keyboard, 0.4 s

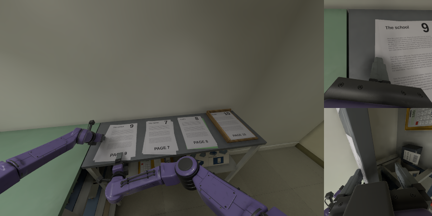R -254 672 348, -24 45 86, 12 89 -44, 91. L -414 620 487, 7 82 57, 99 0 -12, 0. Base. Camera 1509, 0 59 81, 100 0 0

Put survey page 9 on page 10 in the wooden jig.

R> d21 s31 x1
